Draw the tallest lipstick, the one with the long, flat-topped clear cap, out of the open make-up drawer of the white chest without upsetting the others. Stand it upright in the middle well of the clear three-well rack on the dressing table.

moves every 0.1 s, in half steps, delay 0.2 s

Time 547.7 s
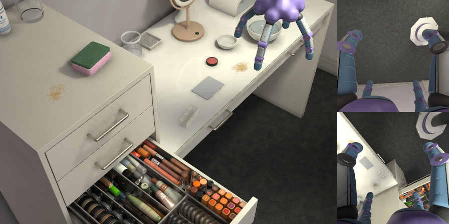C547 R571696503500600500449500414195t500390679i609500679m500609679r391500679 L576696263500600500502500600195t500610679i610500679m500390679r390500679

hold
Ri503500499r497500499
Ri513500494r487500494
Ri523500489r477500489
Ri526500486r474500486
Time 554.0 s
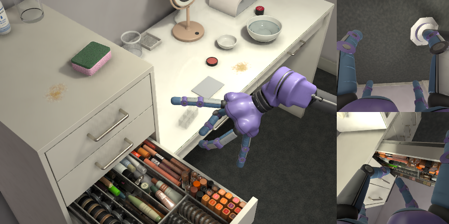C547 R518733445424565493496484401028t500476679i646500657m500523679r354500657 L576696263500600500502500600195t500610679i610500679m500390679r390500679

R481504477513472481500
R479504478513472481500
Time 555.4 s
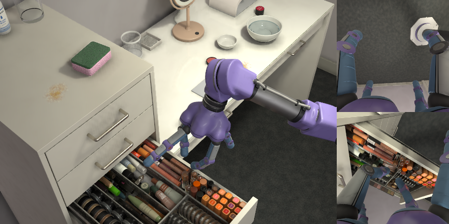C547 R507737431468593480553500415028t500476679i646500657m500523679r354500657 L576696263500600500502500600195t500610679i610500679m500390679r390500679

hold
hold
R496508498
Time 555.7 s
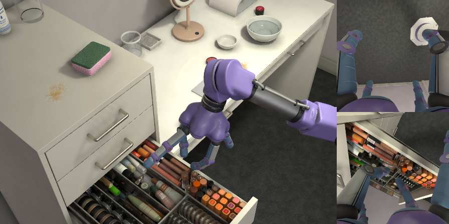C547 R507737431468593480554500416028t500476679i646500657m500523679r354500657 L576696263500600500502500600195t500610679i610500679m500390679r390500679

R491522494
R487536492500502500500
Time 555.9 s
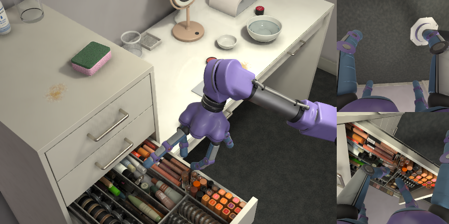C547 R507737431468593480554500416028t500476679i646500657m500523679r354500657 L576696263500600500502500600195t500610679i610500679m500390679r390500679

R488544494
R492542496
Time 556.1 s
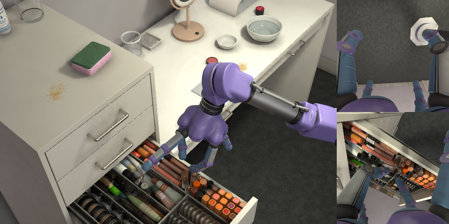C547 R506740430468593480553500415028t500476679i646500657m500523679r354500657 L576696263500600500502500600195t500610679i610500679m500390679r390500679

R496534498
R500524500500502500500
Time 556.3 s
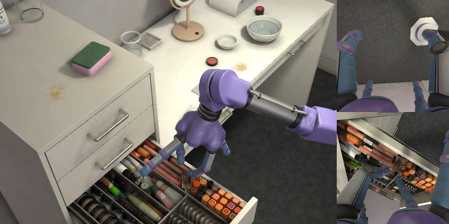C547 R505744429468593480553500415028t500476679i646500657m500523679r354500657 L576696263500600500502500600195t500610679i610500679m500390679r390500679

R500520500
R500518500500500500500
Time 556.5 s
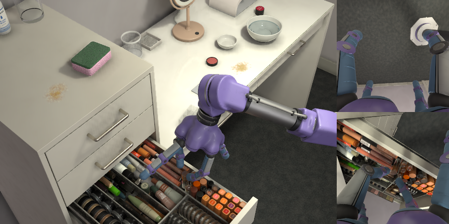C547 R504748429468593480553500415028t500476679i646500657m500523679r354500657 L576696263500600500502500600195t500610679i610500679m500390679r390500679

R500518500
R500514500
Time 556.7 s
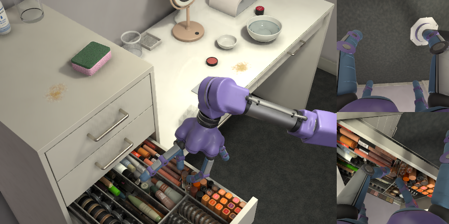C547 R504750429468593480552500415028t500476679i646500657m500523679r354500657 L576696263500600500502500600195t500610679i610500679m500390679r390500679

hold
hold
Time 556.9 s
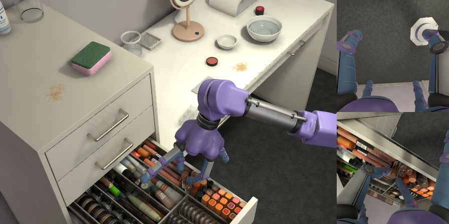C547 R504752429468593480553500415028t500476679i646500657m500523679r354500657 L576696263500600500502500600195t500610679i610500679m500390679r390500679

Rt500502500m500499500
Rt500506500m500495500
hold
